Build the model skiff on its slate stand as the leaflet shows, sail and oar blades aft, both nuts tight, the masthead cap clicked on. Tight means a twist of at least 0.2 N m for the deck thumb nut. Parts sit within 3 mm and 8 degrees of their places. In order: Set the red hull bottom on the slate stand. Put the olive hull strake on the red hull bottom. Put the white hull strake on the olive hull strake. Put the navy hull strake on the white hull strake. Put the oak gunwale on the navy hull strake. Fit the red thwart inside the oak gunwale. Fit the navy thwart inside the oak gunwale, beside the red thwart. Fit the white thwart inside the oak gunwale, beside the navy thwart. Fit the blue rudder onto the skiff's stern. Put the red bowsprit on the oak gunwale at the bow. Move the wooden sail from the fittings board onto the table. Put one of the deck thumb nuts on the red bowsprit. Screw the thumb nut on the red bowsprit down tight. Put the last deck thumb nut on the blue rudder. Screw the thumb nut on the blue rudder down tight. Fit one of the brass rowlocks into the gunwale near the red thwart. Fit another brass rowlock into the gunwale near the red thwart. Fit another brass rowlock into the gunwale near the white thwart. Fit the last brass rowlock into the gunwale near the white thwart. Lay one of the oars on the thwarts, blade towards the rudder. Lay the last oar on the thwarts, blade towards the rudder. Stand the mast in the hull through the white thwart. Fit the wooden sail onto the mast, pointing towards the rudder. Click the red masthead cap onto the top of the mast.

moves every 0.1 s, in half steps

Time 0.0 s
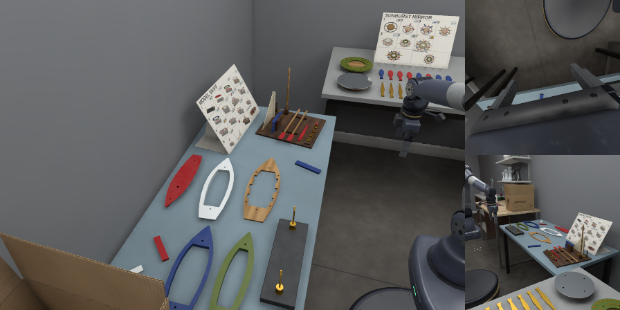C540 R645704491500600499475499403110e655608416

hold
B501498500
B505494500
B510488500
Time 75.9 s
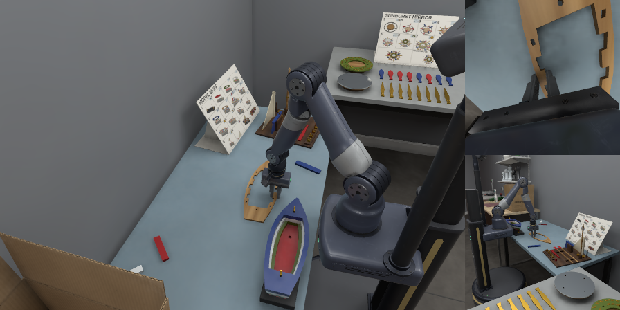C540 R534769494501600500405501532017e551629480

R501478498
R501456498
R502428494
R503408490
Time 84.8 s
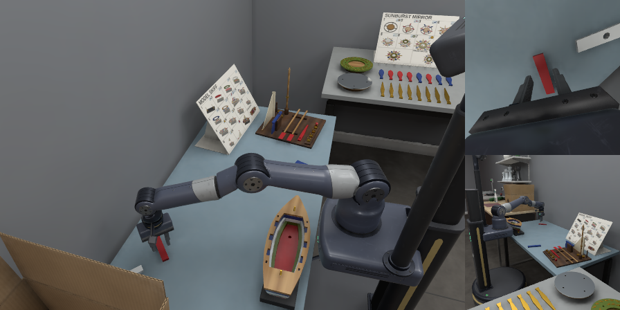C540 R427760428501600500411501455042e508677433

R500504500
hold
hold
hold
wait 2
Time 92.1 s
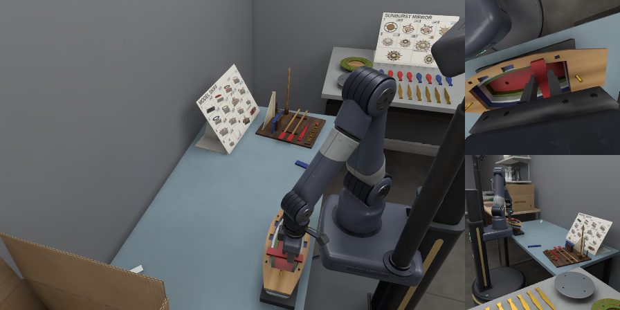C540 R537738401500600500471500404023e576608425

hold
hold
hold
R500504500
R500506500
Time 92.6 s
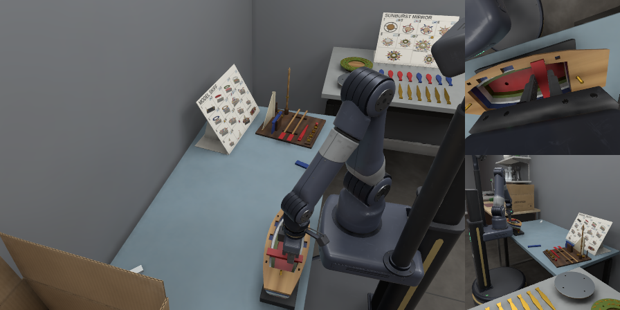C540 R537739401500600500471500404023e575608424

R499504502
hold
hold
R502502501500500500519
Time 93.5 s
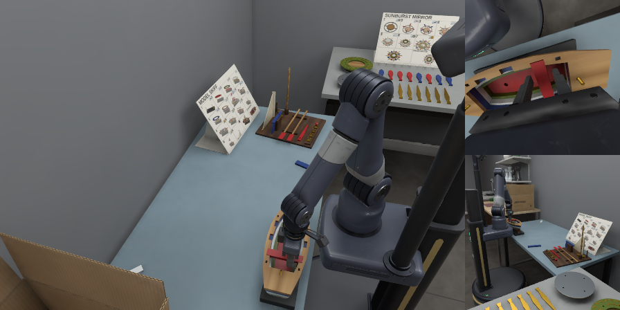C540 R537739401500600500471500404042e574608424

R500478503
R500456506
R502434523500502500500
R502426547500504500500
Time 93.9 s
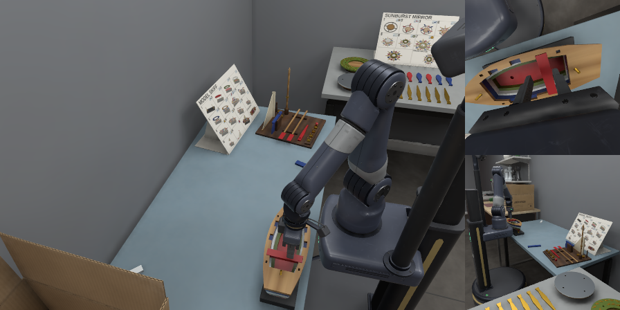C540 R537729404500600500470500405042e583606430

R503446579500506500500
R505476607501508498500
R506500619501508498500
R506514624503508500500
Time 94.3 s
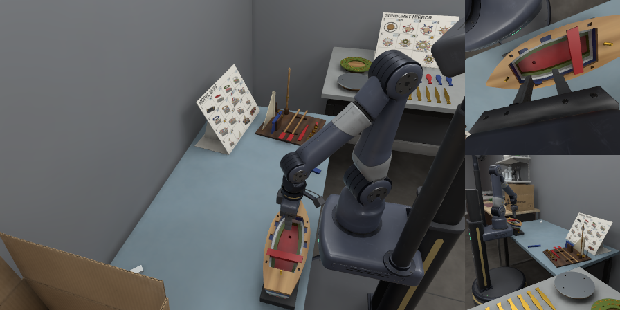C540 R538724426500600499465499406042e595604438

R508520623503508500500
R513520622503508500500
R516522625502508501500
R518522623503508500500
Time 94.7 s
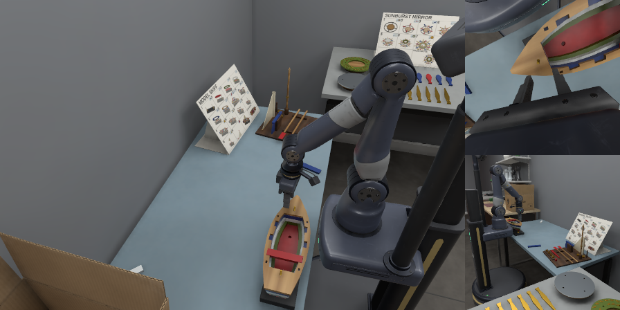C540 R541728452500600499459499409042e593604439

R522522625503510500500
R525520622503510500500
R529520620503508500500
R536522621501508498500
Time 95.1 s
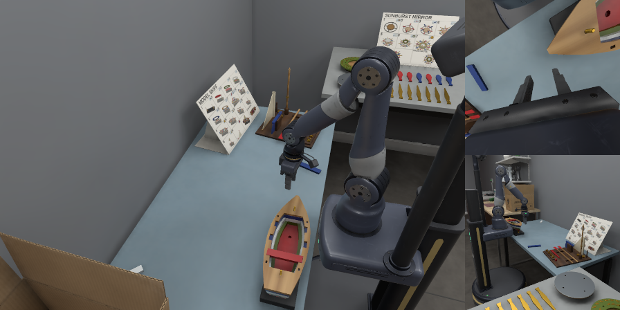C540 R546733478500600499453499412042e586605446

R540522619501510498500
R544520614504510498500
R551520612504508498500
R557522612501508498500
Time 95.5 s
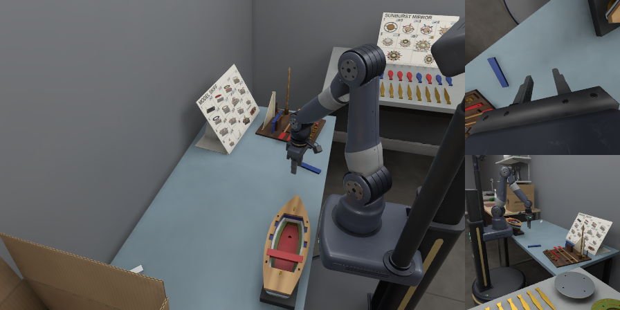C540 R556737503500600499447499415042e582608460

R559522609501508498500
R561522608503508500500
R559528603501508498500
R556536598501508498500
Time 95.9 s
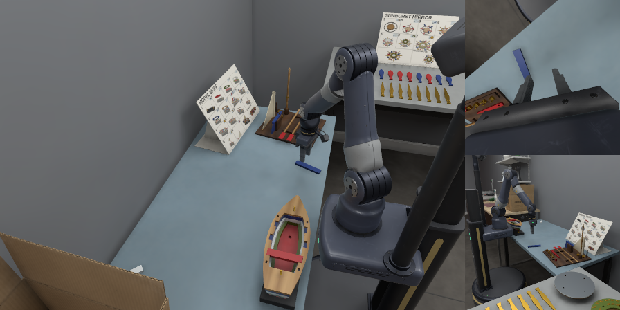C540 R569742525500600498442499418042e584614477

R547554580501506498500
R537568561501506498500
R524570539
R510558519
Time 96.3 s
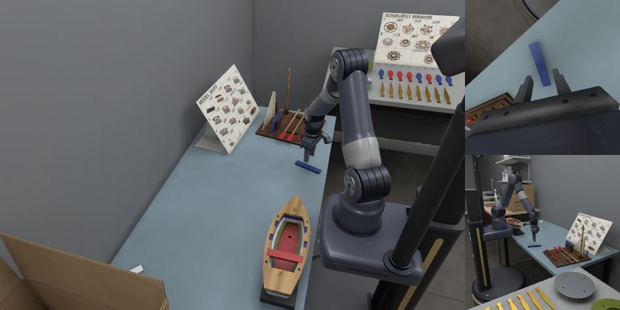C540 R575756537500600498439499421042e585624493

R505538507
R502520501
R500508497
hold
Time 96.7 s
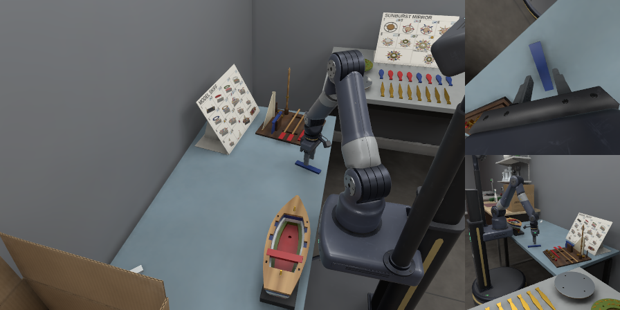C540 R576760537500600499439499420042e584627498

hold
hold
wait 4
R500516497
R500534497
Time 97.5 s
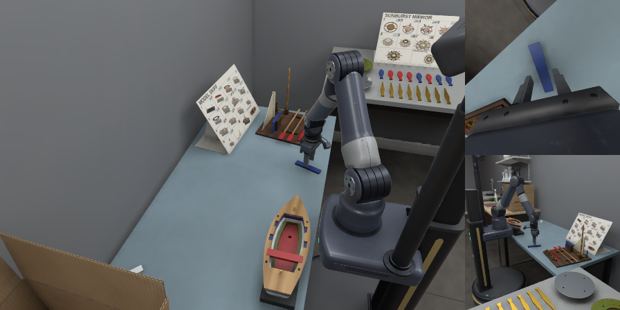C540 R575762537500600499439499421042e584628498

R500542497
R500538500
R500522500
hold
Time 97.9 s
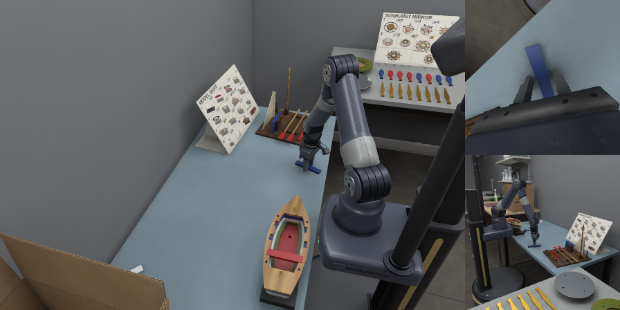C540 R575769537500600499439499421042e583633503

hold
R501498498502500501460
R501498498502500501460
R500500500500500500461
R498500499
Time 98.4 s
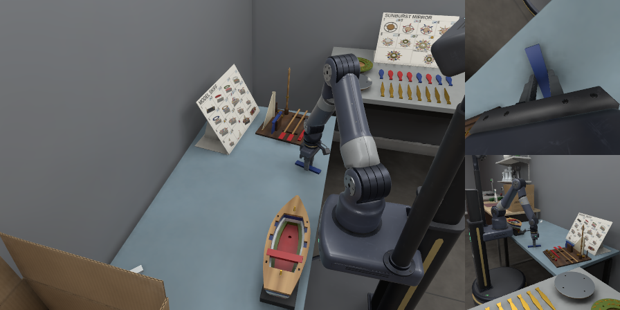C540 R576769537500600499439499421024e583633503

hold
hold
hold
hold
R501480498
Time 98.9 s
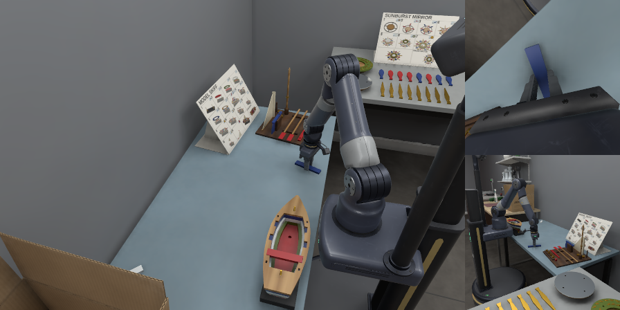C540 R575769537500600499439499421023e583633503

R498456496
R492428485
R482410472500498500500
R468408451500496500500
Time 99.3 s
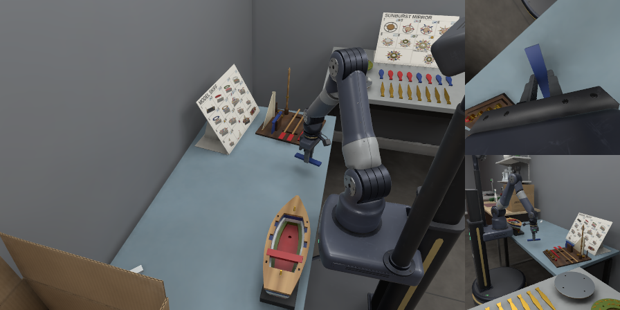C540 R573752533500600500440500420023e584623492

R455422432500494500500
R444438415500492500500
R439454405500490500500
R437466398497490500500
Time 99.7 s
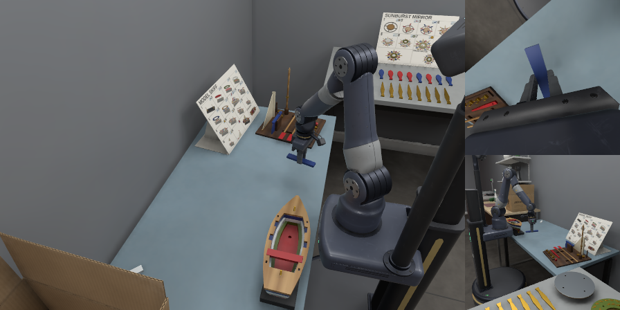C540 R561740514501600501445501416023e582612472

R437474396497490500500
R441476394499490502500
R442474389499490502500
R449474388499490502500
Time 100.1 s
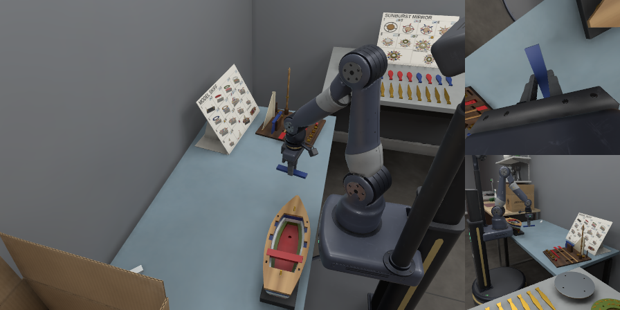C540 R548734491501600501451501413023e582607456

R454474384499490502500
R460474384499490502500
R466476383497490500500
R474476380497490500500
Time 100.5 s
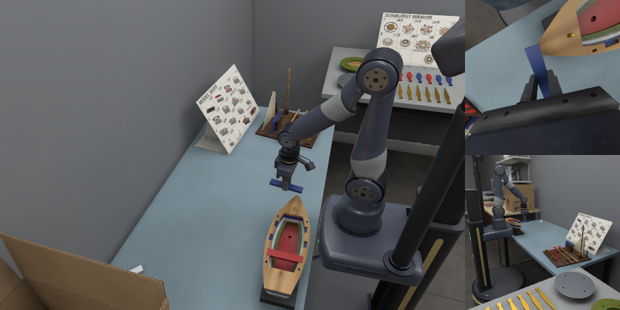C540 R540728466501600501458501409023e588605443

R480474380497490500500
R485474376497490500500
R491476379496490502500
R494480376496490502500
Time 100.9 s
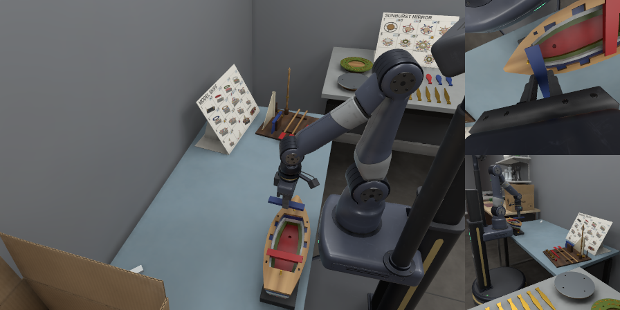C540 R538723439500600501465501406023e596604439

R494486379497490500500
R493512391498492499500
R495538411497494500500
R496552441497496500500
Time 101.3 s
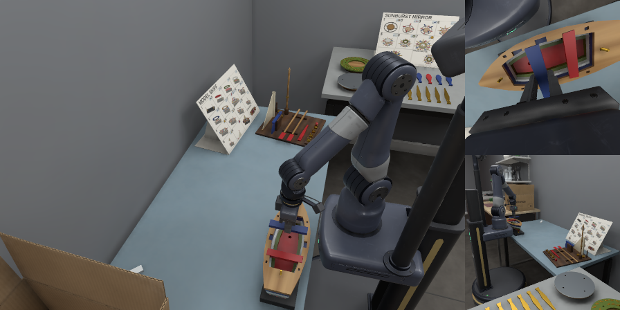C540 R537727418500600501470501405023e591604436

R498552472
R498538490
R498522499
hold
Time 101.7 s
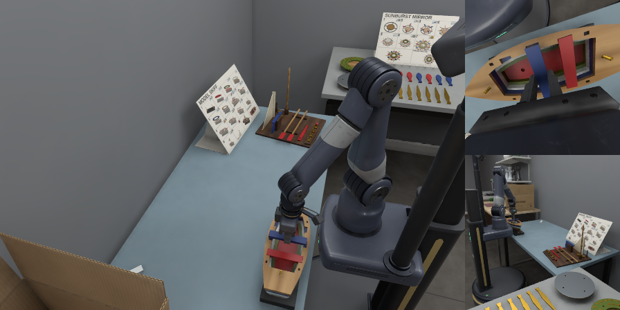C540 R536734416500600501471501404023e581606432

R502502501
hold
hold
hold
hold
R500500503
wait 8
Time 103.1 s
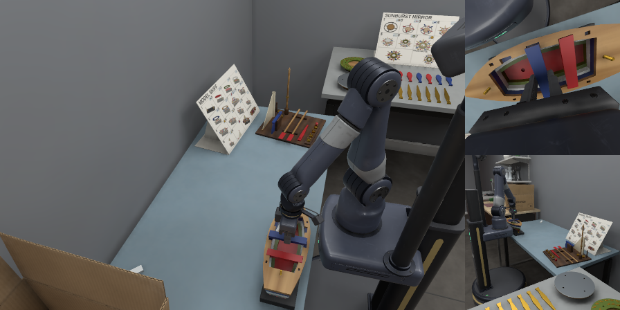C540 R536735416500600500471501404023e581606432

R502504501500498500500
R503508503
R502510501
R500510500
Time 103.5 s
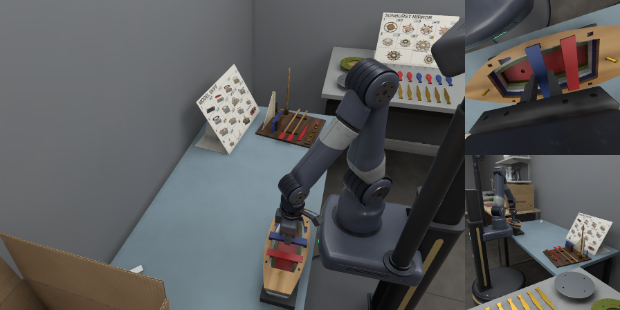C540 R536736416500600501471501404023e579606432

R500510500
R502510501
hold
hold
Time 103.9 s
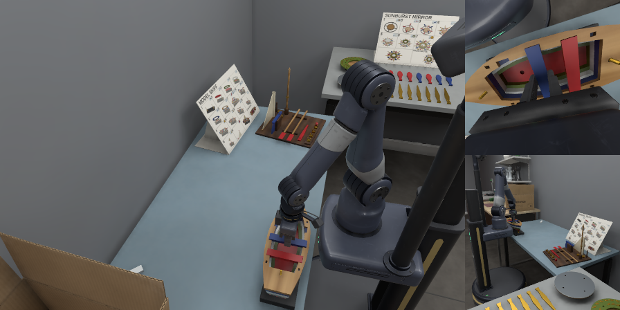C540 R537738416500600501471501404023e577607431

hold
R500504503
R500506503498502499500
R502504501
R500502500500500500500
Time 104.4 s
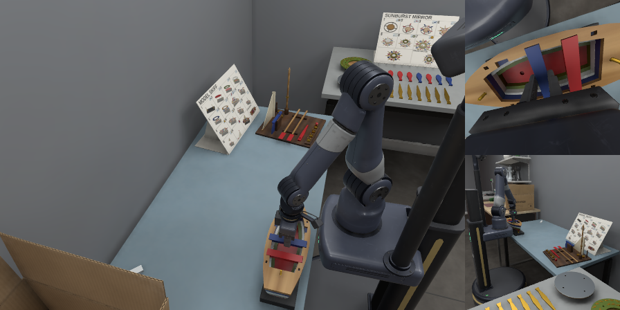C540 R537739416501600500471500404023e576607431

hold
hold
R500502500500500500519
hold
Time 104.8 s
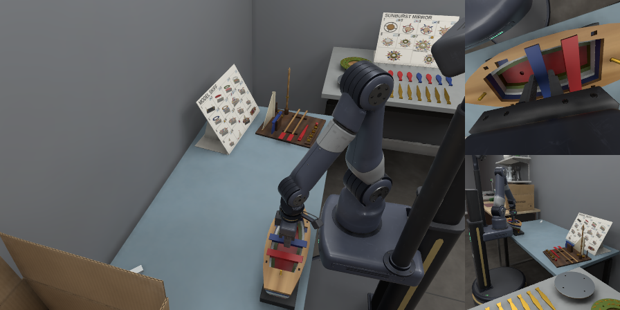C540 R536739416500600500471500404030e576607431

hold
hold
R502498501
hold
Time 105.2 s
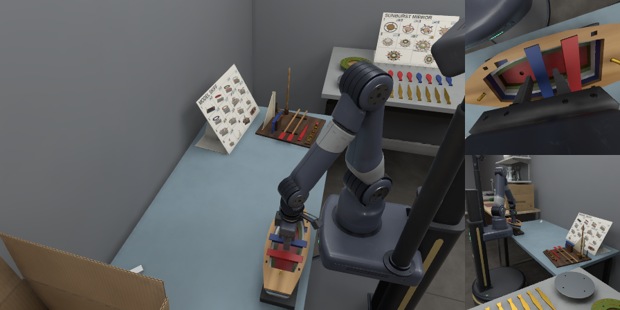C540 R537739416501600500471501404042e576607430

hold
hold
R499480502
R493460502500498500500
R465452504500492500500
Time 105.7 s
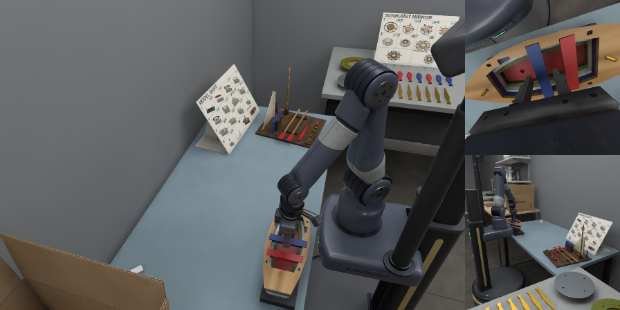C540 R536735416500600500471500404042e580606432

R433460508500486500500
R404486510500482500500
R387514511500480500500
R382530512500478500500
